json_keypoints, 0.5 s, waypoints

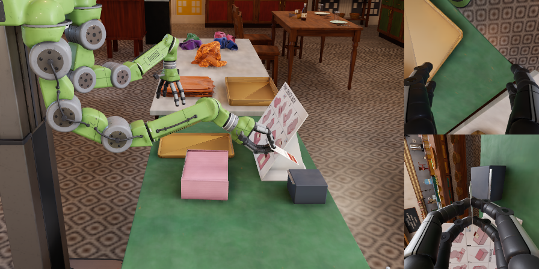R 748 -68 184, 86 1 -51, -51 -1 -86, 0, tips 18 -6 145, 18 5 146, -18 7 145, -18 -4 146. L 368 504 159, 0 0 -100, -65 76 0, 126, tips 19 74 147, 18 -74 147, -18 -74 147, -18 74 146. Base. Camera 513 -1435 797, 0 92 -39, 100 0 1
{"right": {"points": [645.4, -69.6, 245.8, 753.4, -68.2, 192.7, 743.1, -68.4, 175.5], "thumb": [18.3, -6.4, 145.4], "index": [18.4, 4.5, 145.8], "middle": [-18.4, 6.5, 145.4], "ring": [-18.4, -4.4, 145.7]}, "left": {"points": [367.7, 504.5, 279.4, 320.9, 560.0, 159.1, 415.4, 448.5, 159.7], "thumb": [18.9, 74.2, 146.9], "index": [18.4, -74.1, 146.6], "middle": [-18.4, -74.2, 146.5], "ring": [-18.4, 74.0, 146.2]}, "base": [0.0, 0.0, 0.000]}

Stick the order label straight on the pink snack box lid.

{"right": {"points": [514.4, -23.1, 247.9, 620.1, -25.3, 190.1, 609.1, -25.0, 173.4], "thumb": [18.4, 7.3, 138.4], "index": [18.4, -15.5, 134.8], "middle": [-18.4, -12.5, 135.4], "ring": [-18.4, 15.6, 134.6]}, "left": {"points": [367.4, 504.6, 279.5, 320.7, 560.1, 159.2, 415.1, 448.6, 159.9], "thumb": [18.9, 74.1, 146.9], "index": [18.4, -74.6, 146.5], "middle": [-18.4, -74.3, 146.4], "ring": [-18.4, 73.9, 146.3]}}
